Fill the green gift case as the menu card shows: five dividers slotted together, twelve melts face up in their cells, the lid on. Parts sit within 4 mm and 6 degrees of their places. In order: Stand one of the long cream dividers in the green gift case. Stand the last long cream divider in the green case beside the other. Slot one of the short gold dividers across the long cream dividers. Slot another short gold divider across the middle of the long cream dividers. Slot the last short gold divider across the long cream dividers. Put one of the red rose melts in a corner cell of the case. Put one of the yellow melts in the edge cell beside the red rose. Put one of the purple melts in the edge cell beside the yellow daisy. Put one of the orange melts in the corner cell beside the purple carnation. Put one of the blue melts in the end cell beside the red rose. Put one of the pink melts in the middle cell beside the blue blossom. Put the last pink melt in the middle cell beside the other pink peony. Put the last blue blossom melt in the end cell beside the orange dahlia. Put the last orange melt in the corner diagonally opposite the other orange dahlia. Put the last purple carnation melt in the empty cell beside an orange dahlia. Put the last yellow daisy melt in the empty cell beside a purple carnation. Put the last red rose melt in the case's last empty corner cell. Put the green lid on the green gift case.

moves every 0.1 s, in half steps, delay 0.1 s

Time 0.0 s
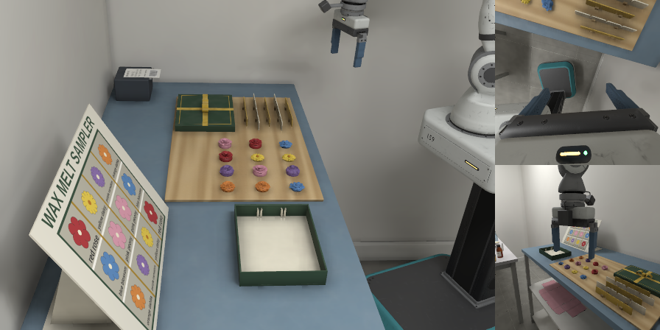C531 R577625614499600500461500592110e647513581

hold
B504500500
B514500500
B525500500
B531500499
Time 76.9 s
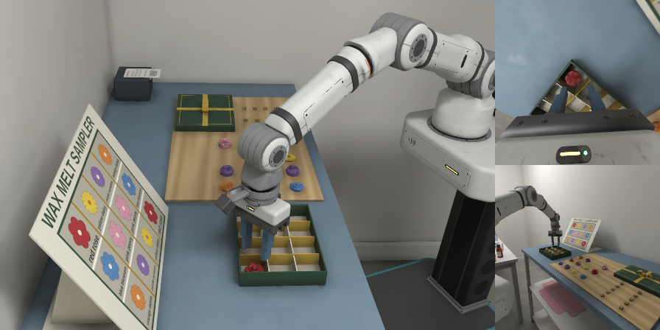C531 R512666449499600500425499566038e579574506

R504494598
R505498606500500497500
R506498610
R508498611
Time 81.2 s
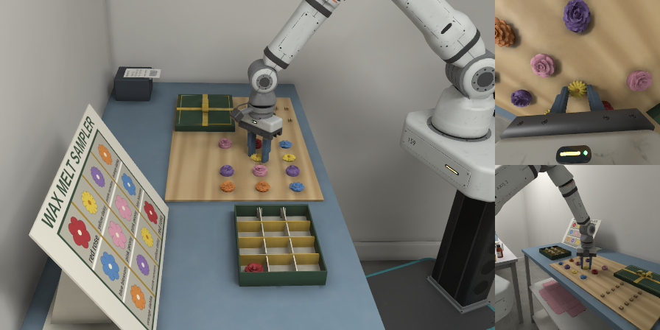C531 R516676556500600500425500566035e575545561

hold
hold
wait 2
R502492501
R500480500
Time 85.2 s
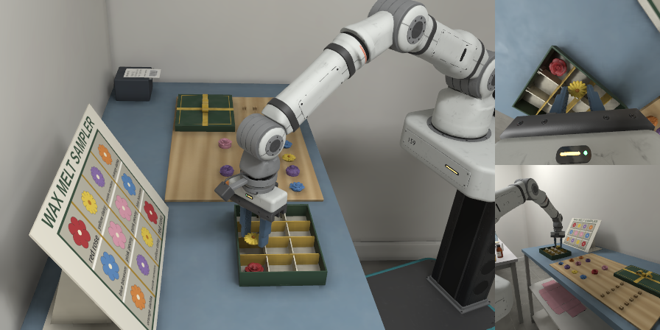C531 R512667458499600500425500566035e578569511

R500510500
R500508500
hold
R502502501501500498510
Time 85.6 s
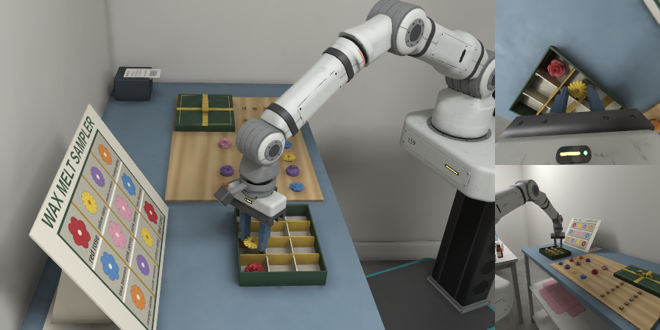C531 R511669458499600500425500566035e578570510

R502502501501500498503
hold
hold
hold
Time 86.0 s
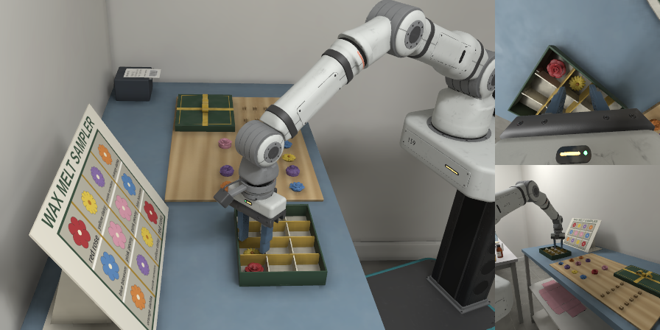C531 R512670458500600501425500566044e578571510

hold
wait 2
R500488500
R502478504
R507474519
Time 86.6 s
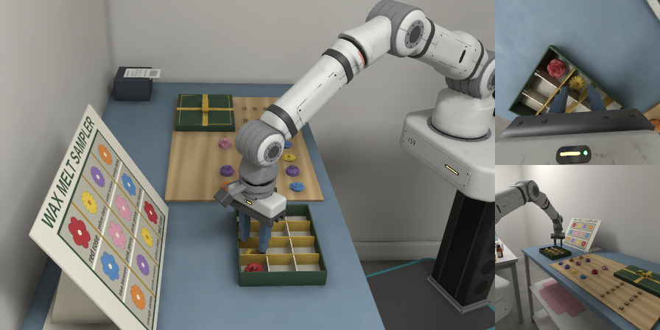C531 R512669458500600501425500566038e578571510

R513476540500500500510
R521480559
R528486576
R532492590
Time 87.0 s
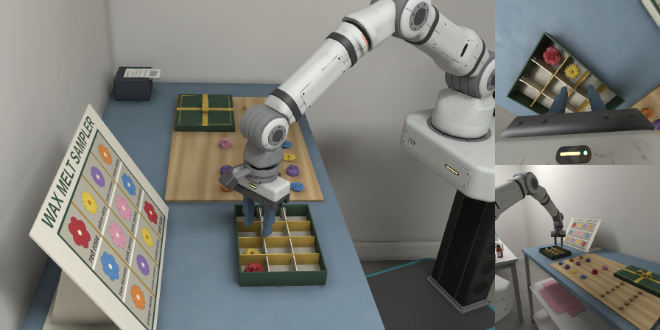C531 R514664466500600500425500566038e580561515

R534496599
R536498603
R536500603
R536500603500498500500
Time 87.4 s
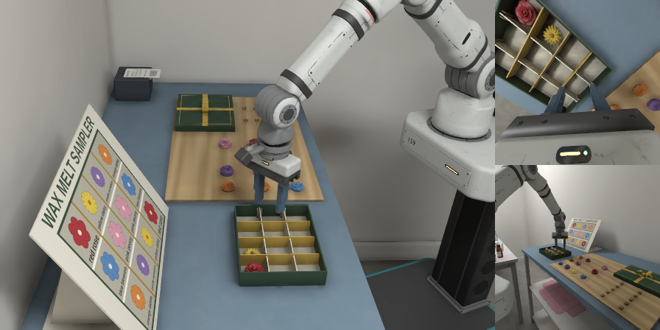C531 R521663487500600500425500566048e584548526

R536500603
R536500603
R537500602
R537502602
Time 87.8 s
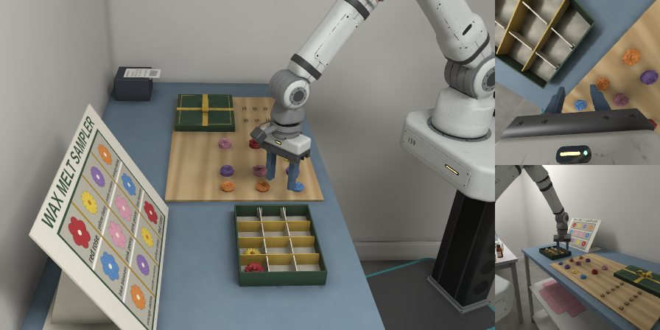C531 R528664509499600500424500565048e588538538

R535502601
R530504588
R524508570
R518510550
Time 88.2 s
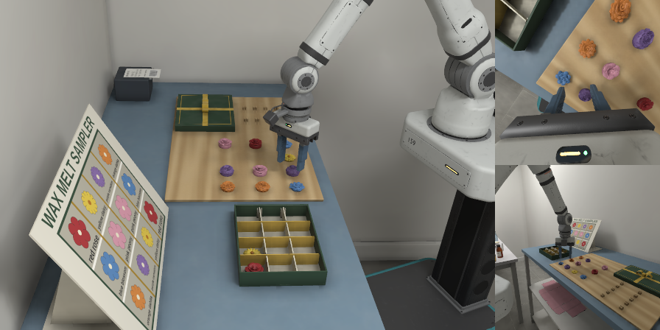C531 R535664531499600500424500565048e591533548

R513508534
R506508521
R502508510
R500506503
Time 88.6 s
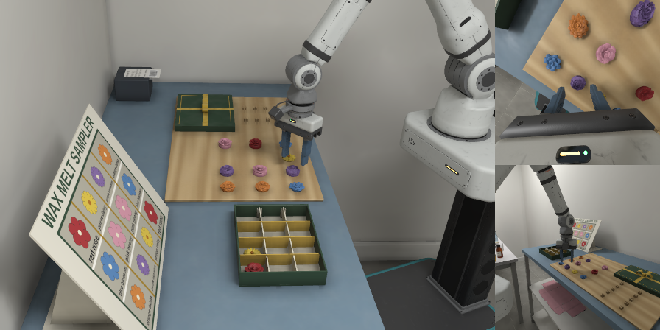C531 R538666539499600500424500565048e591532552

R502502501498500499500
hold
R500500500
hold
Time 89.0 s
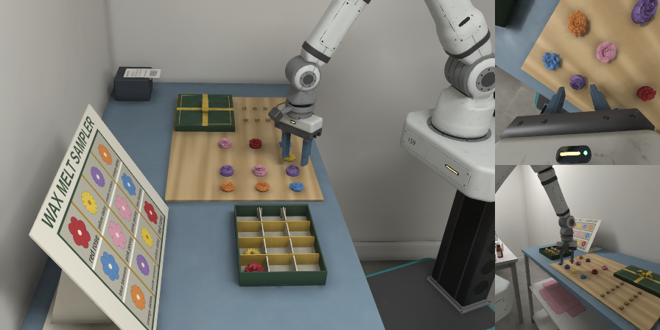C531 R538667539500600500424500565048e591532552

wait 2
R500508500
R498518499502502501500
R498524499
R500524500
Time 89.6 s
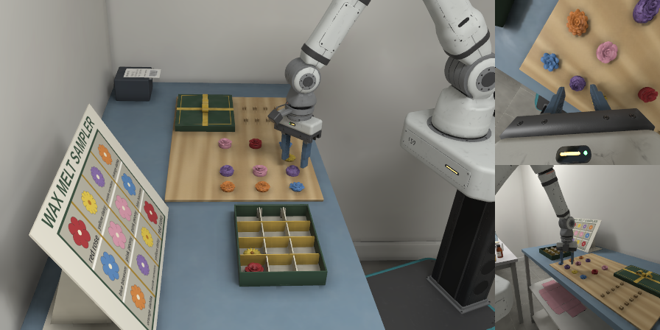C531 R538669539500600500425500566048e589533552

R502522501
R500518500
R500512500
R500506500
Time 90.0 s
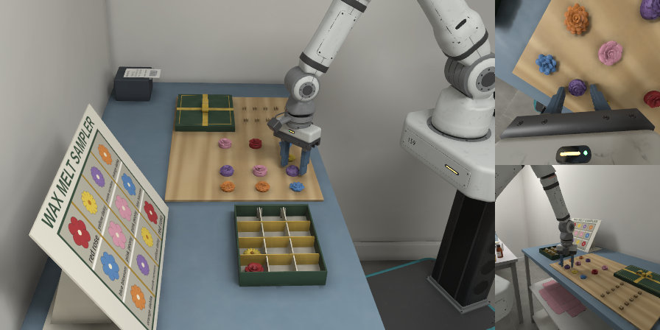C531 R538674539500600500425500566048e586536551

R500504500
hold
hold
R500500500500500500484
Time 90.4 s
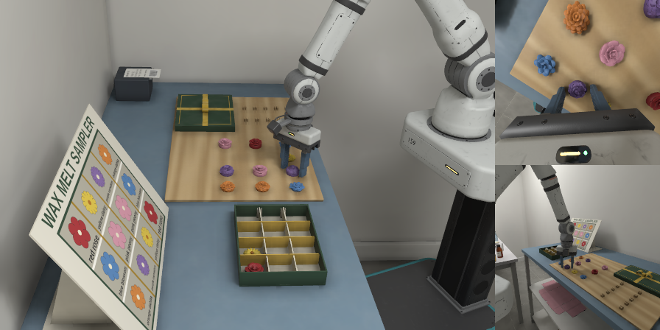C531 R538675539500600500425500566048e585537551

hold
hold
hold
hold
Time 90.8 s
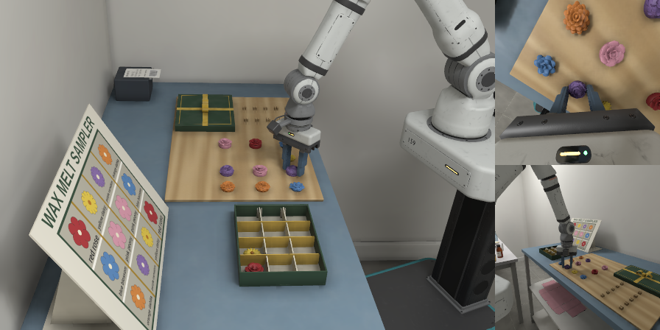C531 R538675539500600500425500566035e585537551

hold
R500490500500500500497
R500478500
R498464496
R496458489
R486458467
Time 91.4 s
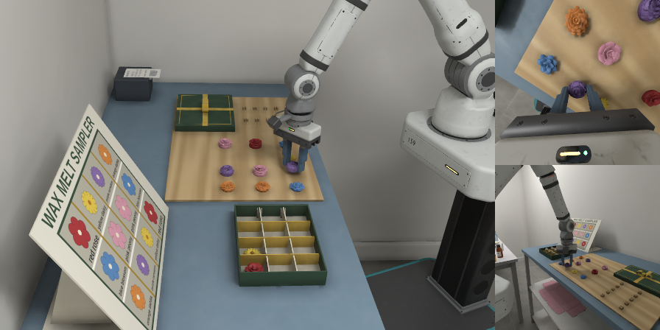C531 R538671539500600500425500566035e588534551

R478464445
R468476426
R464486415
R463494411
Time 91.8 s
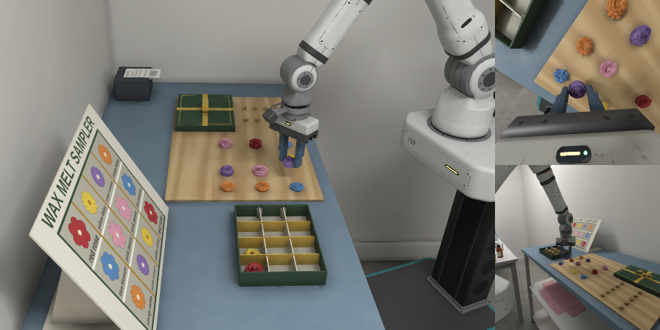C531 R533663528500600500425500566035e591533547

R461496410
R461498410
R462500408
R462502408
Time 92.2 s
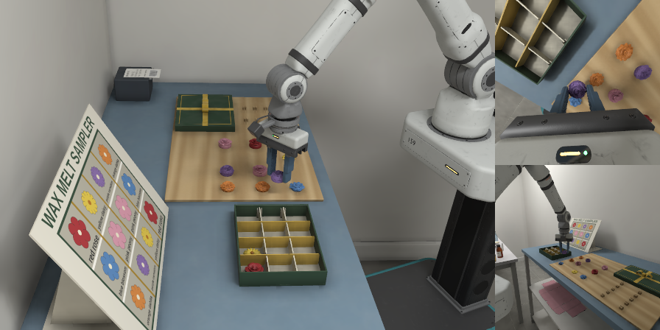C531 R525662508500600501425500566035e587539537

R461500410
R461500410
R463502411
R468506423
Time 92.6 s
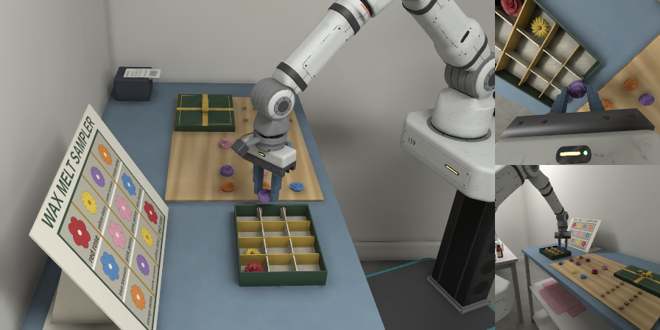C531 R517662488500600500425500566035e582549527

R473508438
R482508456
R488508471
R491506482
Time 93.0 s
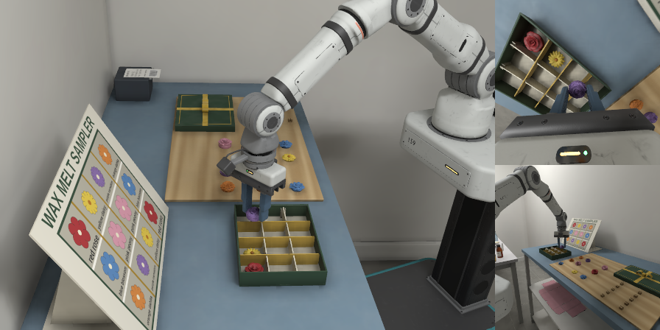C531 R512664474500600500425500566035e579559519

R496506492
R500504497
hold
R500500500
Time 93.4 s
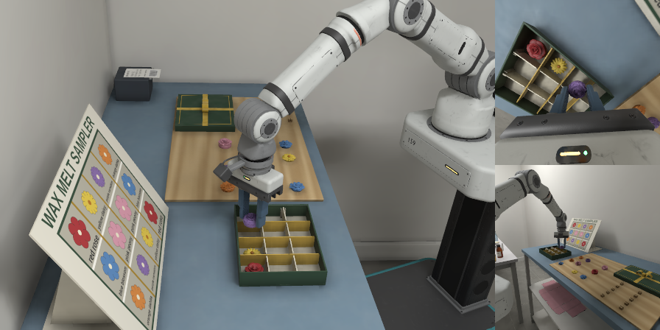C531 R511665472500600500425500566035e578561518

R500500500
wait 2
R500506500
R498512499
R498514499
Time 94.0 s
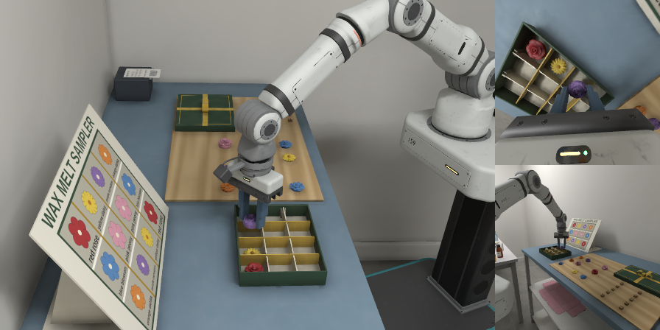C531 R511666472500600500425500566035e578562518

R500512500
R500510500
R500508500
R500506500
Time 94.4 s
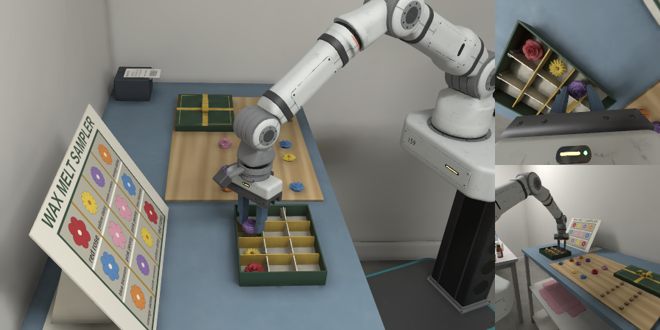C531 R510669472500600500425500566035e577563517

R500502500500500500504
R500500500
R500500500
hold
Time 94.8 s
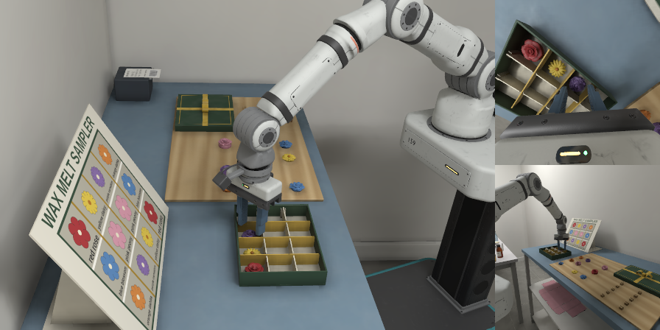C531 R510670471500600500425500566039e577564517

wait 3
R500496500
R500492500
R502486501
R502482504500500500509
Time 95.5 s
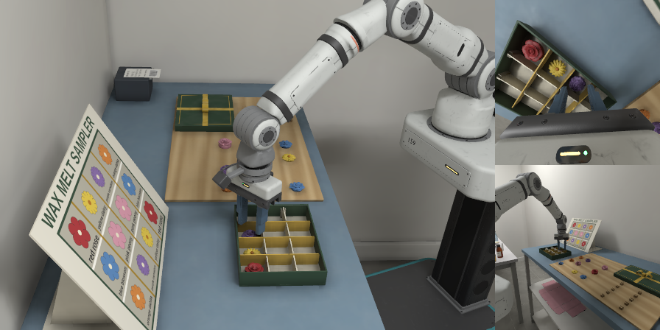C531 R510669471500600500425500566039e577564517

R502480513
R503484521500502500500
R507488529500514500500
R507490535500528500500
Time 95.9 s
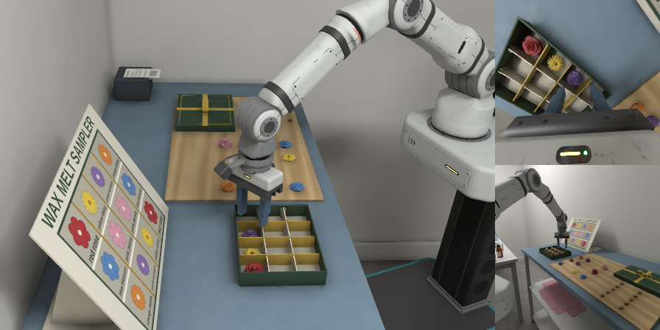C531 R511665475500600500426500567048e578560519

R507492538500534500500
R507494538500536500500
R507496538500536500500
R507496538500536500500
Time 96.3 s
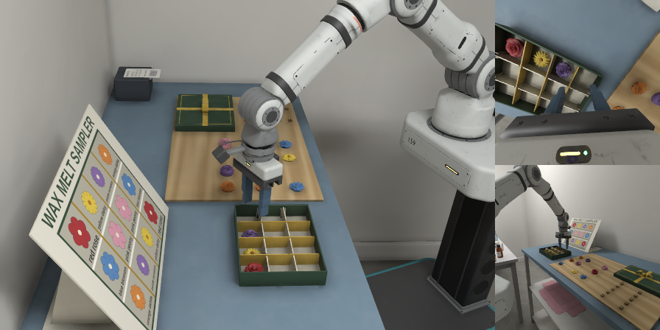C531 R512664483500600500446500584048e579555523

R507498538500536500500
R507498538500536500500
R507498538500534500500
R507500538501534498500
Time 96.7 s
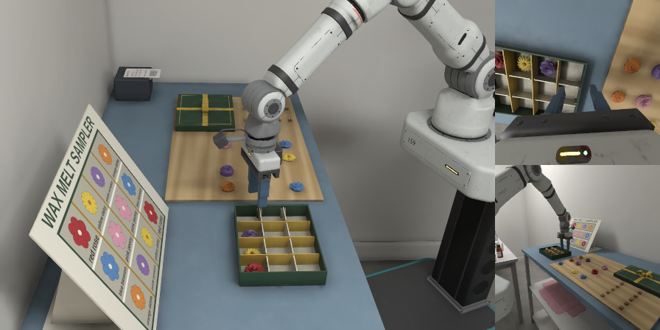C531 R514663491500600499470500595048e580551528

R507500538501536498500
R507500538500536500500
R507500538500534500500
R507500538502534501500
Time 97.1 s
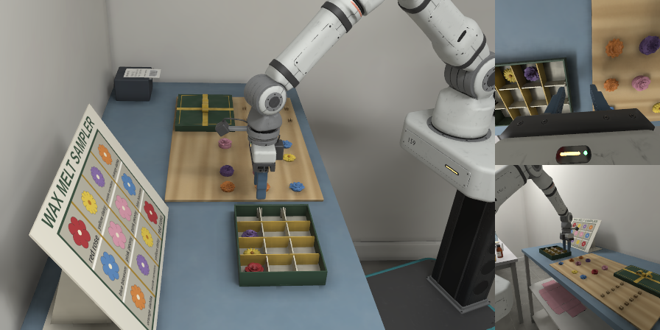C531 R515664499500600499496501600048e581548532

R507500538502536501500
R507502538500536500500
R507502538500536500500
R507502538500536500500
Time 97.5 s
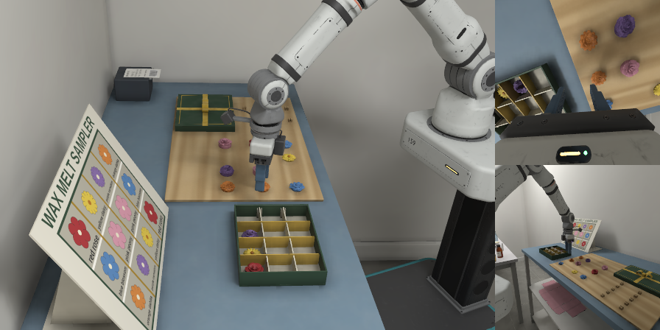C531 R516664507500600500523500597048e582545536

R507502538500534500500
R506504536500534500500
R505508531500536500500
R503508524500534500500
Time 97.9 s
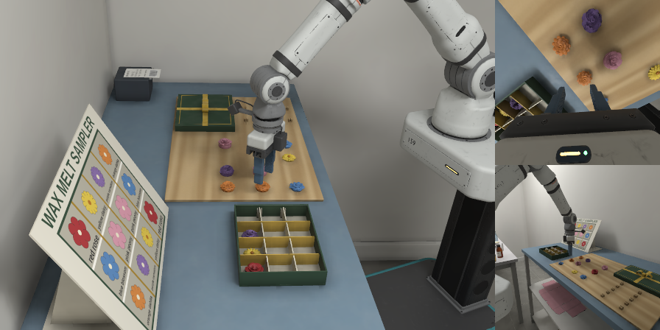C531 R518665515500600500548500588048e582543540

R504506517501528498500
R504506511500520500500
R500506506500512500500
R500502503500508500500
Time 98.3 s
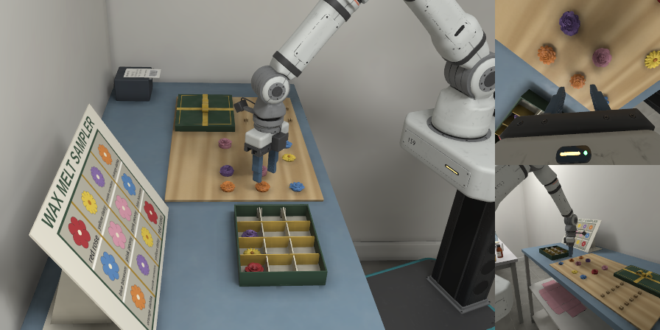C531 R518667518500600500563500577048e582543542

R500502500
hold
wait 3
R500508500500502500500
R500518500
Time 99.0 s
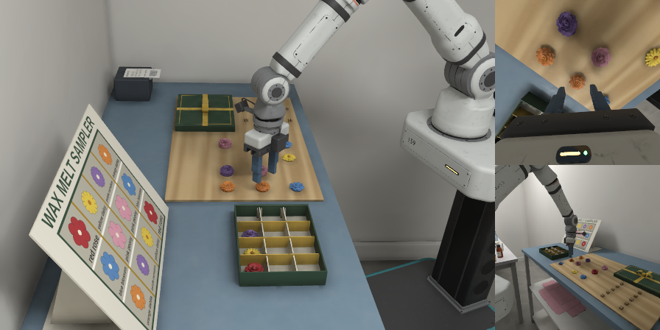C531 R518667519500600500565500576048e581543542

R501526498
R501528498
R500524500
R500518500
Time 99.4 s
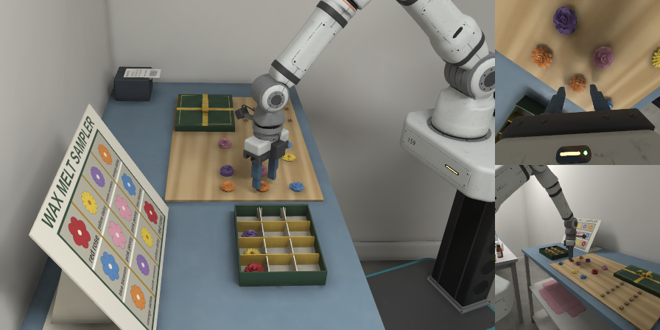C531 R518672518500600500566500575048e579546541

R502512501
R502508501
hold
R500502500
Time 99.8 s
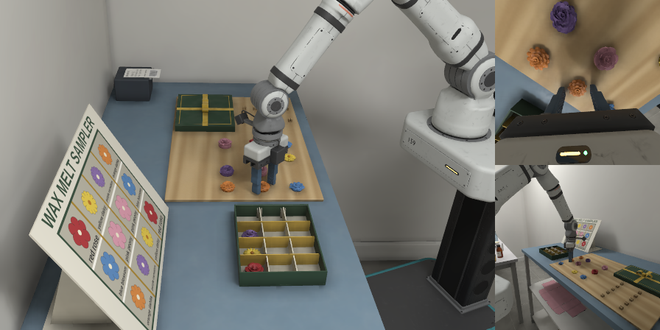C531 R518675518500600500566500575048e578547540

R500500500500500500485
hold
hold
hold
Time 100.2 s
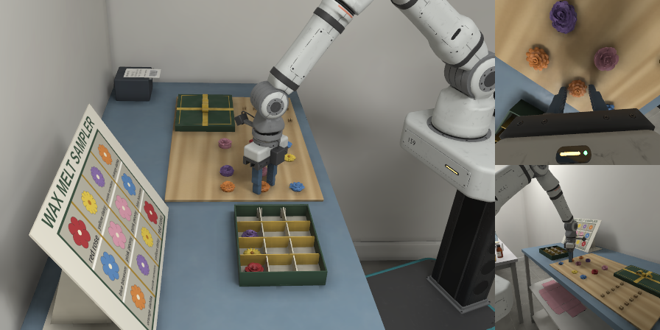C531 R518675518500600500566500575038e577548540

hold
hold
R500490500500500500497
R500480500
R500468497
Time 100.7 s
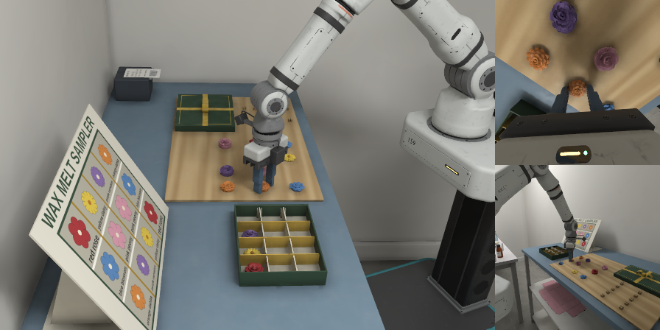C531 R518675518500600500566500575035e578547540

R499460492
R494456474
R487460453
R481472432
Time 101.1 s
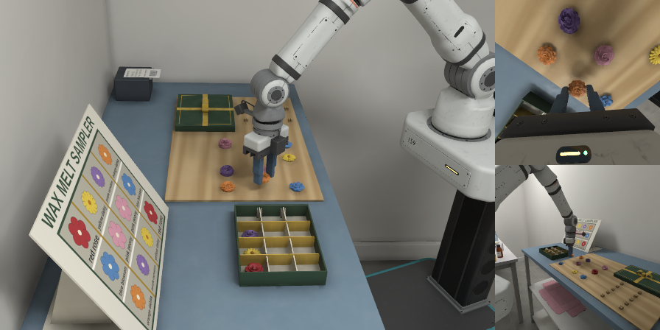C531 R518667516500600500566500575035e581544540

R479484419
R477494415
R477500415502500501500
R479504425
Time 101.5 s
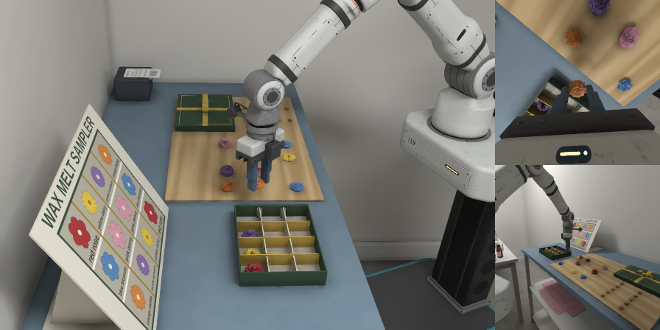C531 R513662499500600500566500575035e581548533

R483508439
R488508458
R494508474
R497508485
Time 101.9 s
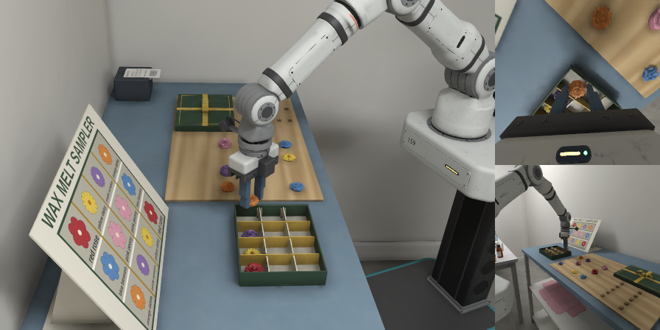C531 R510664486500600501566499575035e578555525

R498506493
R497504497
R500504500
hold
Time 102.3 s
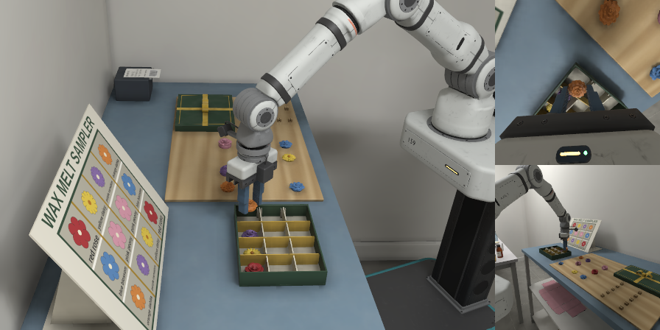C531 R509665484500600501566500575035e578557524

hold
R500498500
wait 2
R500504500
R502510501
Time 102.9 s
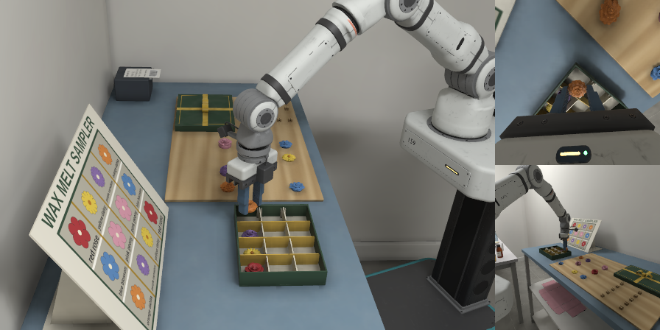C531 R510666484500600500566500575035e578557524

R502514501
R500512500
R500510500497500500500
R500508500
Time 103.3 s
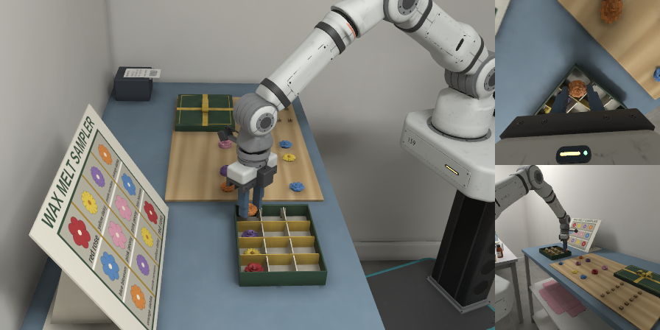C531 R510668484500600501566500575035e577558523

R500504500500500500500
R501502498500500500504
R501502498500500500500
hold
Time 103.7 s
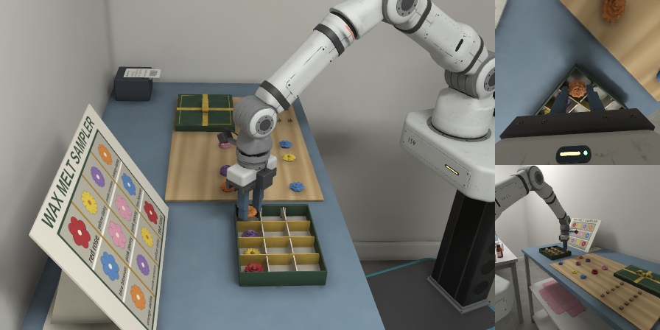C531 R510670484500600500566500575036e577559523

hold
hold
hold
R502490501
R502480504
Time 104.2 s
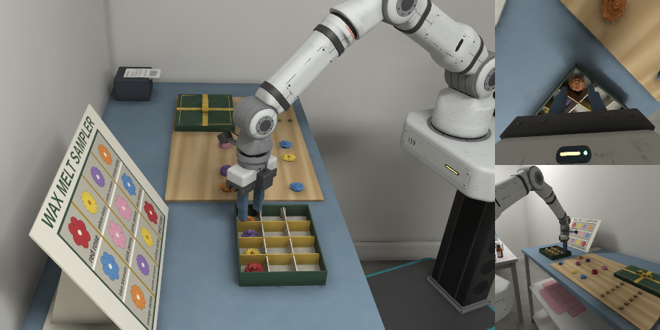C531 R510670484500600500566500575039e576559523

R511474515
R524474531500500500509
R538480548
R548486561
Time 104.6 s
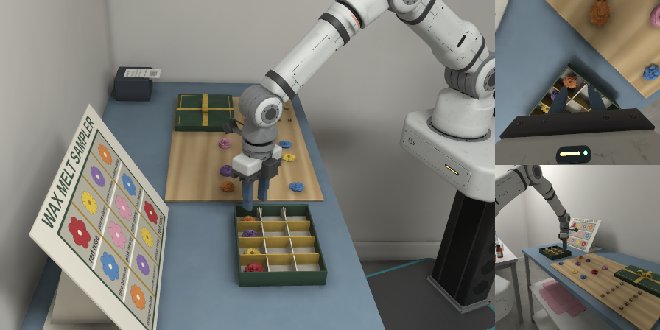C531 R513665488500600500566501575039e579554526

R556492571
R562496578
R565500581
R562502581
